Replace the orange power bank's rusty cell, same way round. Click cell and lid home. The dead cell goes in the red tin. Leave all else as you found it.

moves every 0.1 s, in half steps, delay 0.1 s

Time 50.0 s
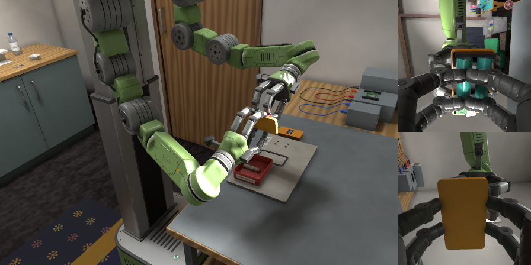C532 R535612436566476571482403483047t517468645i518531645m482531645r482468645e448611451 L536608440438540433528592529000t519507630i518495630m482494631r482506631e516590532

Ri499439457m499439456r499562457 L483506486t500478482i500530471m500531471r500468470
Rt501548476i499439457m499439457r499562457 L483506486t500473475i500535460m500536460r500463459
Ri499439457m499439457r499562457 Lt499475477i500535462m500535462r500464461
Rt499548474i500439458m500439458 L486504489
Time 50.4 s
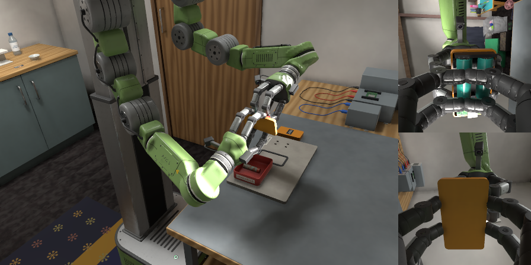C532 R534613436566475571482403482047t519468645i518531644m482531644r482467645e448611451 L535609439438540432528592529000t519505629i518495629m482495629r482505629e515590531

Lt499475477
hold
L488504492t501507501i500491502m500492502r500508502
L496502500t501513502i500486502m500487502r500513502
L504500509t500515502i500483502m500484502r500516502
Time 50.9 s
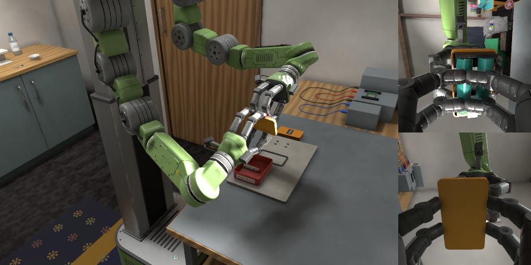C532 R535613436566475571482403483047t519467645i518531645m482531645r482467645e449611451 L536608439438540432528592529001t518509628i518492629m482492629r482508628e515590531

L512498519t500513503i500486502r500515503
L519494524498500501500t500506501i500493501
L522492525491500508500t500502500i500498500r500503500
L521496524483500516500
